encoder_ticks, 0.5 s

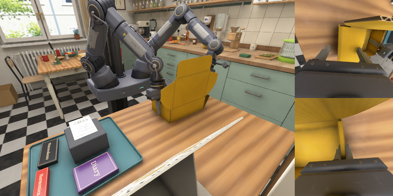R joints -26 47 -6 95 -34 38 51, 519 -49 28, 22 -2 -97, -8 -100 0, 9. L joints 12 37 5 84 7 59 -15, 537 196 91, 4 -48 -88, -7 -88 48, 88. Torso joints 513. Base. Camera 947 -424 419, -72 50 -49, 58 81 -2
1756,2583,1984,3131,1663,2484,2631,9,2180,2467,2108,3000,2124,2715,1880,88,513,0,0,2048

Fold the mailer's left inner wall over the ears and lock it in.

1758,2588,1984,3132,1663,2477,2632,7,2188,2481,2121,3007,2146,2705,1872,48,513,0,0,2048
